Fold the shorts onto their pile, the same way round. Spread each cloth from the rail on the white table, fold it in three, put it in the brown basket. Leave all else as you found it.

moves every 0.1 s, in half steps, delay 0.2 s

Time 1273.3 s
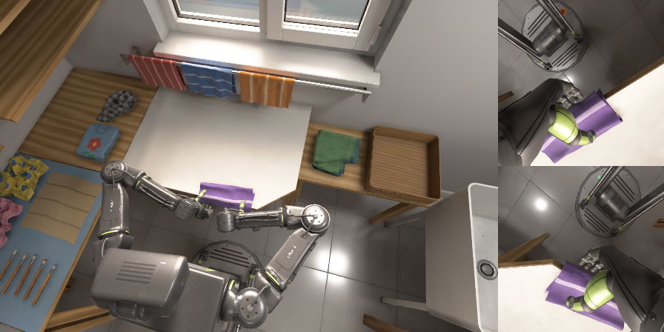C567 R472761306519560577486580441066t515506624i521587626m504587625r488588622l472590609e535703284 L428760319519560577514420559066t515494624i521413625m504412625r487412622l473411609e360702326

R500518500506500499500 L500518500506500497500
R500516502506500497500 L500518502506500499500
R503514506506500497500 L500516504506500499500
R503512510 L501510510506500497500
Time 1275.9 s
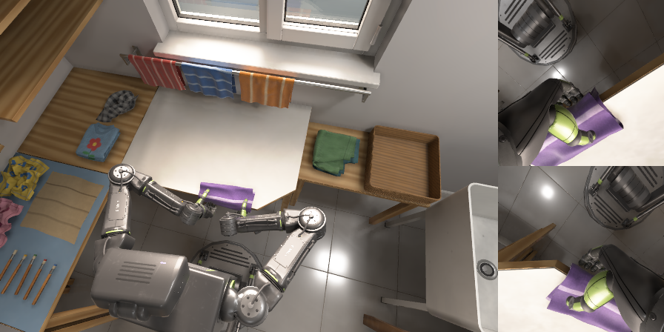C567 R473772311520550584488587452066t515506624i521587626m504587625r488588622l472590609e534711283 L429771324521550584512413549066t515494624i521412625m504412625r487412622l473411609e361710326

R500508502 L502508502
R500508502 L502506502
R500508504 L500506502
R500506504 L500504502
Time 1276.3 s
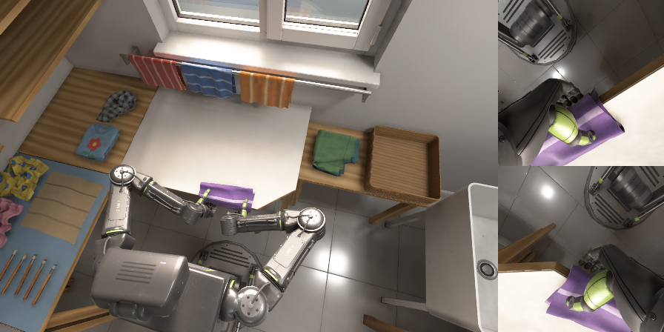C567 R473775312520550584488587452066t515506624i521587626m504587625r488588622l472590609e534713283 L430774325521550584512413549066t515494624i521412625m504412625r487412622l473411609e361711325

L500502502
hold
hold
Rt499500501
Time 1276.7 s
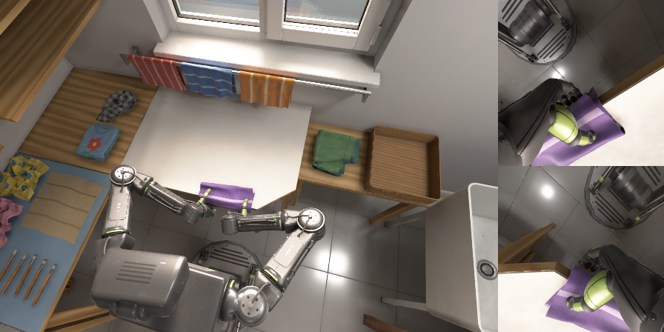C567 R474776313520550584488587452066t515506624i521587626m504587625r488588622l472590609e534713283 L430775326521550584512413549066t515494624i521412625m504412625r487412622l473411609e361711325

Rt499501501
R500500498
hold
R500500498 L500500498
R500500500t500502500
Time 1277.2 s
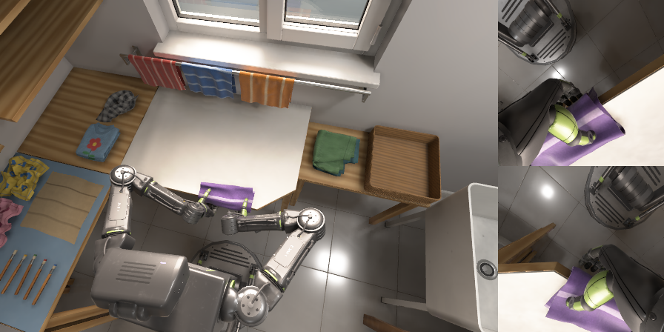C567 R474776312520550584488587452067t515505625i521587626m504587625r488588622l472590609e534713283 L430775326521550584512413549066t515494624i521412625m504412625r487412622l473411609e361711325

L500500498
Rt500503500 L500500498
R500500498
hold
Rt500504500
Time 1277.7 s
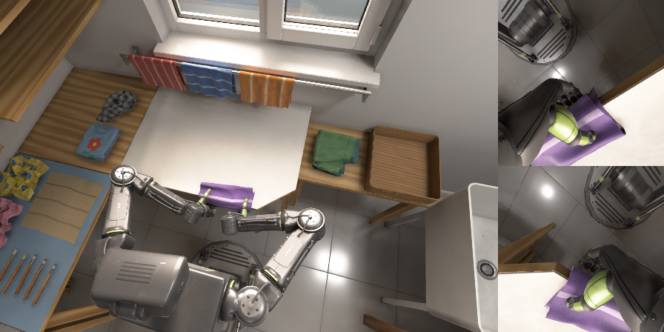C567 R474776312520550584488587452068t515505625i521587626m504587625r488588622l472590609e534713283 L430775326521550584512413549066t515494624i521412625m504412625r487412622l473411609e361712325

hold
Rt501505499
L500500500
hold
Rt501505500 L500500498
L500500498
Rt500506501
R500500500 L500500500
R500500502 L500500502
R502500504 L500500504t500498501
R502500504 L500500504
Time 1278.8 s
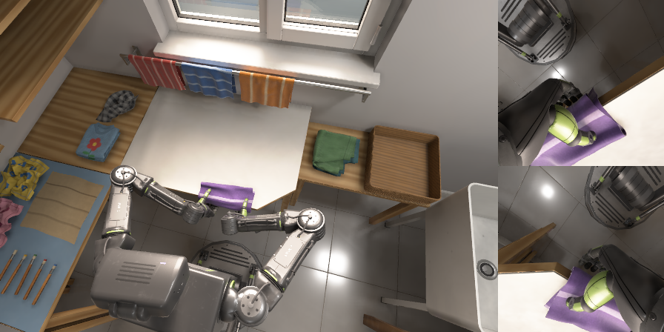C567 R474776313520550584488587452067t515505624i521587626m504587625r488588622l472590609e534713283 L430776326521550584512413548067t515495624i521412625m504412625r487412622l473411609e361712325

R503500506t501506500 L501500506
R501500506t501507500 L501498506
R501500506 L501498506t500496500
R500500504 L502500504
